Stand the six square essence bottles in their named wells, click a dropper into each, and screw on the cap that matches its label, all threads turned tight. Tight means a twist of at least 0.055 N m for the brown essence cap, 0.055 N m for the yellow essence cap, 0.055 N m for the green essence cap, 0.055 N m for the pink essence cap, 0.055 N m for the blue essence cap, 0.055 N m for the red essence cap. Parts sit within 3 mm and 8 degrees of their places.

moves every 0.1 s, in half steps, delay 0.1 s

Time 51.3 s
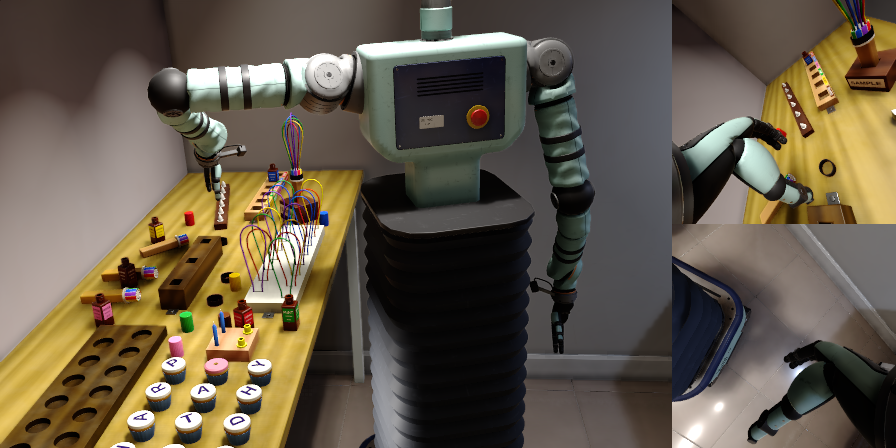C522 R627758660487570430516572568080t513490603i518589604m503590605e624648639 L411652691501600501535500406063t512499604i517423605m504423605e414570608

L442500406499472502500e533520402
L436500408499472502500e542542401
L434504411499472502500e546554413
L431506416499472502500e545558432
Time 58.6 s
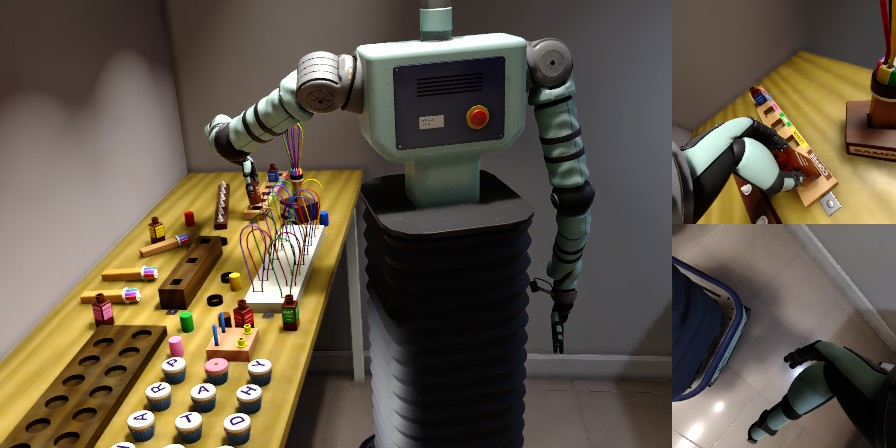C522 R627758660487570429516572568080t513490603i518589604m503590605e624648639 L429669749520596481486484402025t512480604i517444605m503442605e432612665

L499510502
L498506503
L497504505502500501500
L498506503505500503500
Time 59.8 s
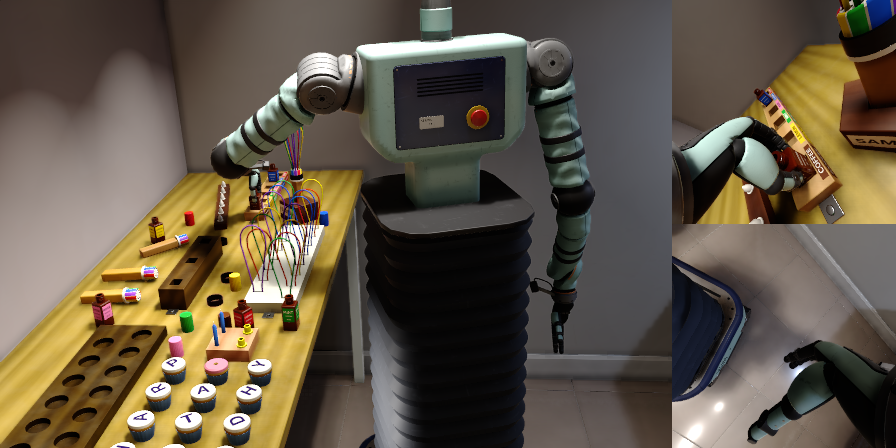C522 R627758660487570429516572568080t513490603i518589604m503590605e624648639 L430677748503600502491502400024t512481604i517444605m503443605e431620653

hold
L501498498500500500500
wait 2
Lt500487497i500508498m500504499
Lt500496499i500503499m500501499
Lt500501500i500499500m500499500
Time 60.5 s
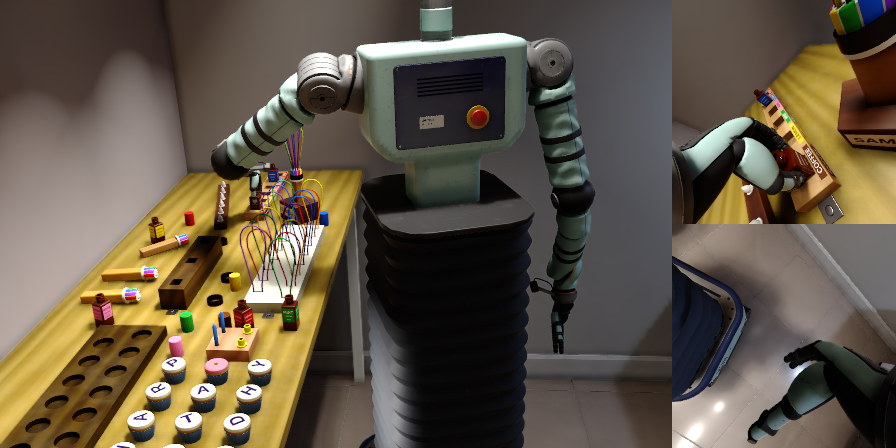C522 R627758660487570429516572568080t513490603i518589604m503590605e624648639 L431677748502600503491503400026t512481604i517443605m503442605e431620653

Lt500501500i500499500m500499500
Lt500502500i500498500m500499500
Lt500502500i500498500m500498500
Lt500506500i500493500m500494500
Lt501510500i500488500m500489500
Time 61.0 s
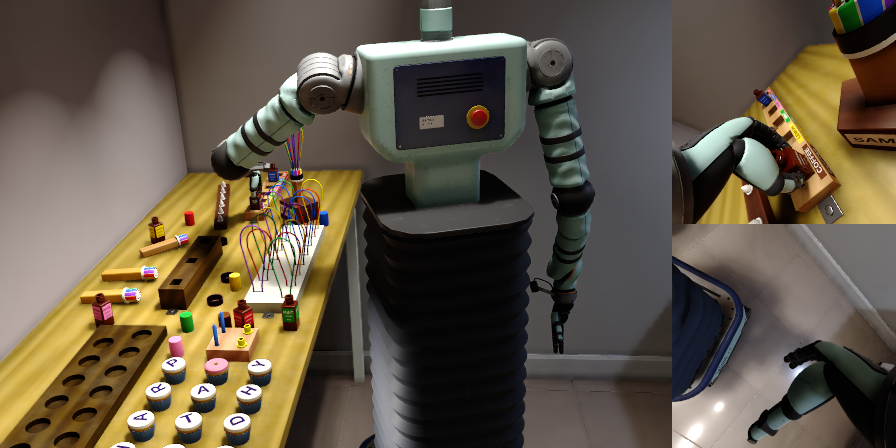C522 R627758660487570429516572568080t513490603i518589604m503590605e624648639 L431678748502600503491503400031t512483604i517440605m503439605e432620653

Lt501514500i500484500m500485500
Li500488500m500488500
Lt500507500
hold
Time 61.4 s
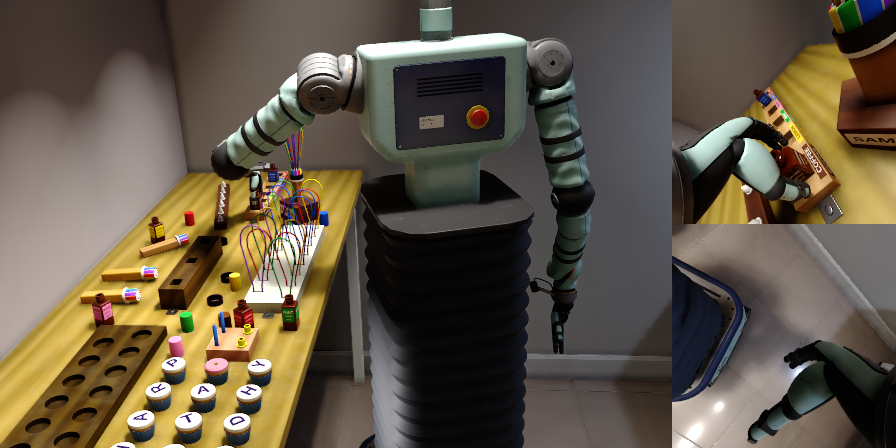C522 R627758660487570429516572568080t513490603i518589604m503590605e624648639 L431678748502600503491503400058t513496604i517425606m503425605e432620653

hold
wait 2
L501494498
L501492498
L501482498
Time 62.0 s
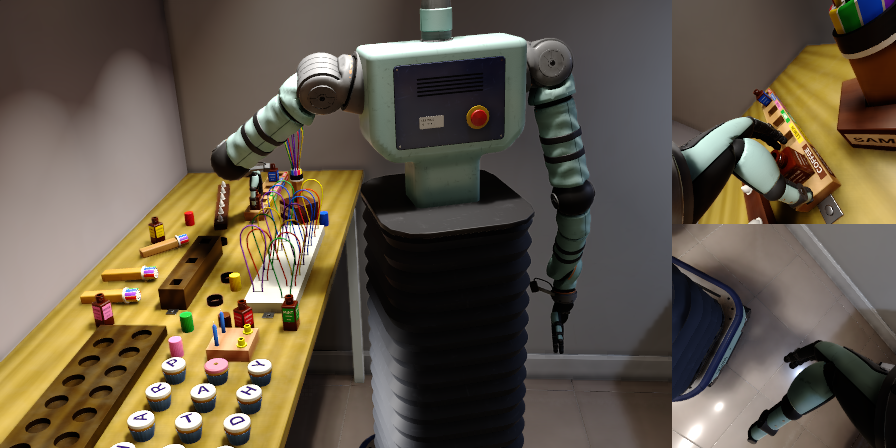C522 R627758660487570429516572568080t513490603i518589604m503590605e624648639 L431677748502600503491503400063t512499604i517423605m503423605e431620653

L501470498
L501452498500494500500
L499442494500486500500
L489450473500486500500
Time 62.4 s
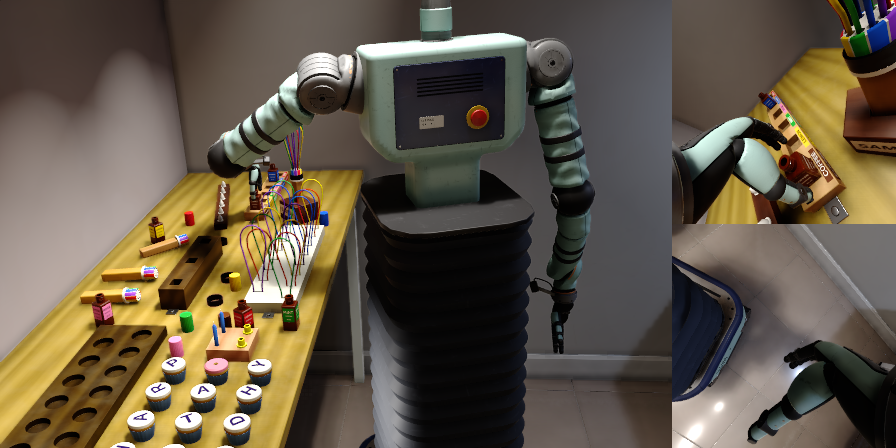C522 R627758660487570429516572568080t513490603i518589604m503590605e624648639 L430670748502600503494503400063t512499604i517423605m503423605e428617651

L478464447500488500500
L468476421500486500500
L461482407500482500500
L458486400498482499500e478476406
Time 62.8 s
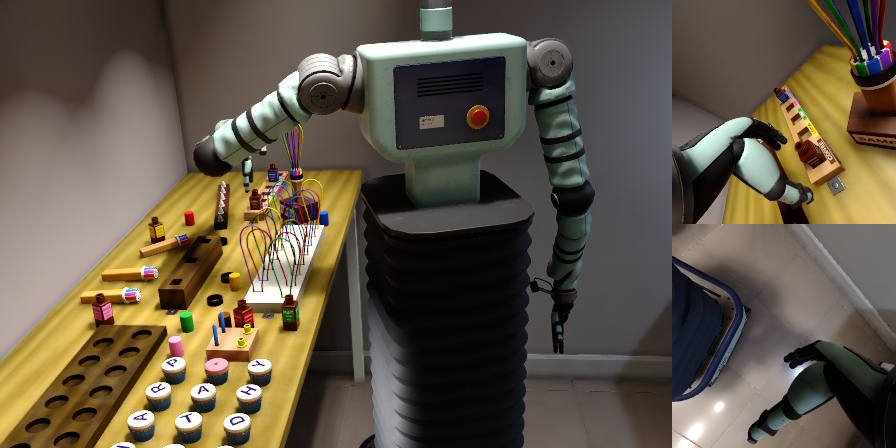C522 R627758660487570429516572568080t513490603i518589604m503590605e624648639 L425663735501600503506503400063t512499604i517423605m503423605e421612634

L456490399498482499500
L456494399499480502500
L457494402497480501500
L457494402498482499500
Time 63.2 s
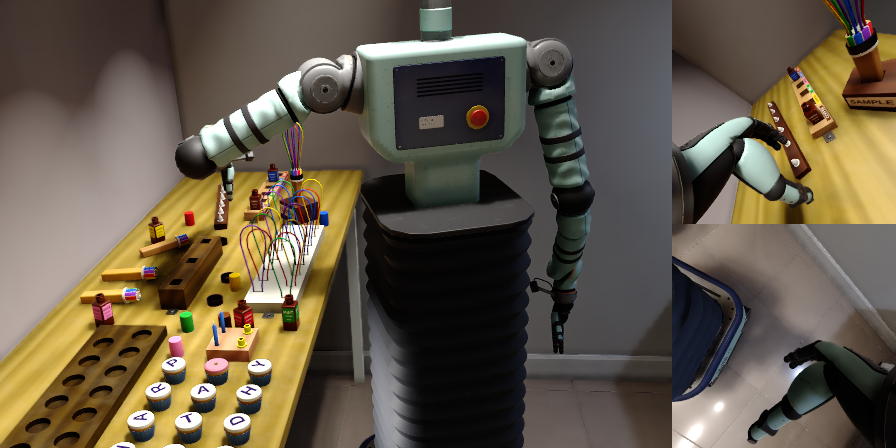C522 R627758660487570430516572568080t513490603i518589604m503590605e624648639 L415661712501600503521503402063t512499604i517423605m503423605e419604614

L457496402500480500500
L457496402499480502500
L458496400497480501500e519470424
L457496402497480501500
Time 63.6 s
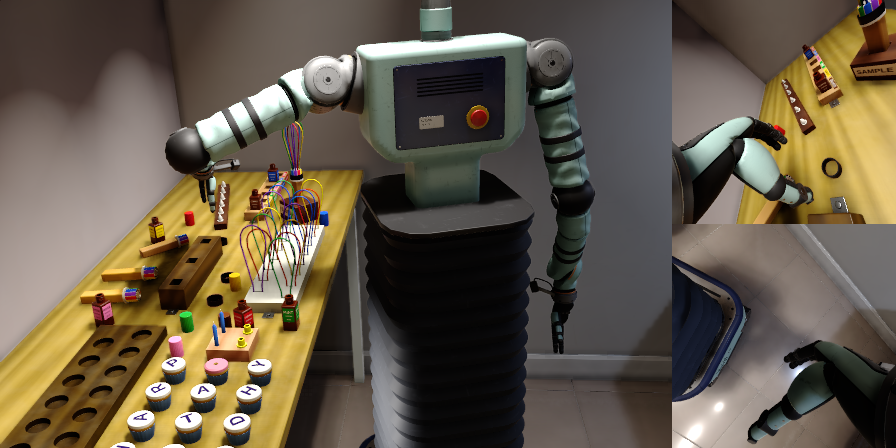C522 R627758660487570430516572568080t513490603i518589604m503590605e624648639 L405661690500600503535503406063t512499604i517423605m503423605e421596595

L457498402497482501500
L455500401497482501500
L455500401499480502500
L457498402499480502500
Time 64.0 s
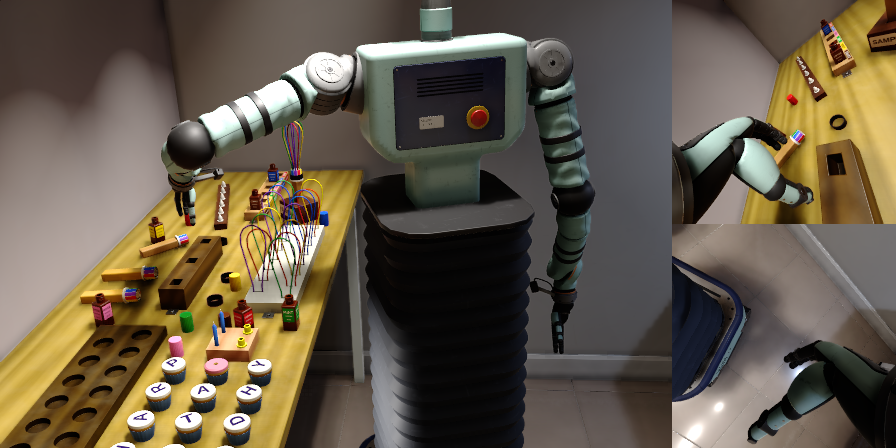C522 R627758660487570430516571568080t513490603i518589604m503590605e624648639 L395661668500600502548502412063t512499604i517423605m503423605e428589580

L459498403498480499500e539492449
L456500404498480499500e550520449
L456500404499480502500e556540455
L457502402499480502500e559548462
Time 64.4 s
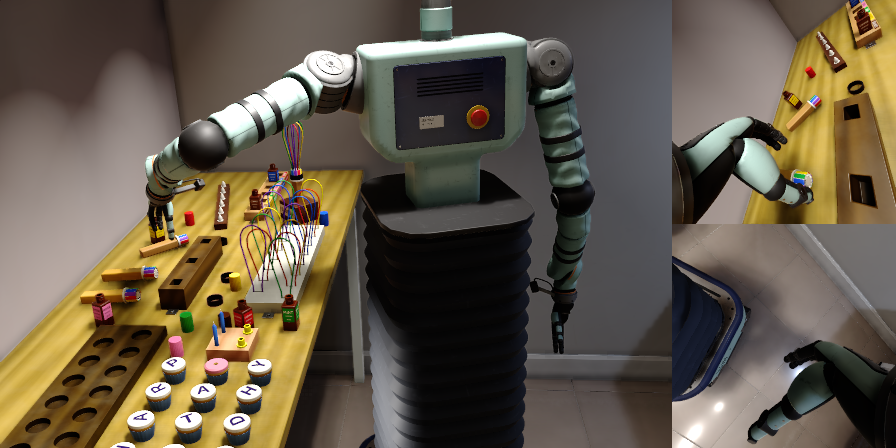C522 R627758660487570430516572568080t513490603i518589604m503590605e624648639 L386661649500600502559501420063t512499604i517423605m503423605e435589572

L457502402499480502500e555554474
L457502405497480501500e550556485
L457504405497480501500e539542492
L457506405497480501500e522520495
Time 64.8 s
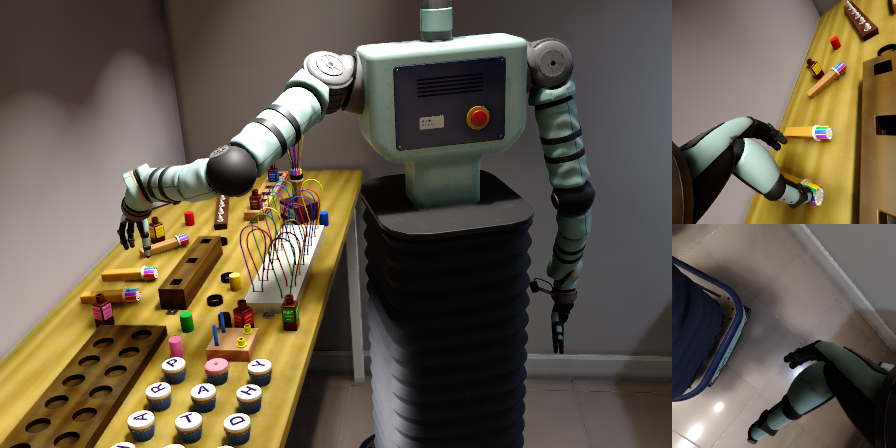C522 R627758660487570430516571568080t513490603i518589604m503590605e624648639 L375662624500600501572501431063t512499604i517423605m503423605e449602565

L459508406497480501500
L461510414499482502500
L464514424499482502500
L473516446497484501500
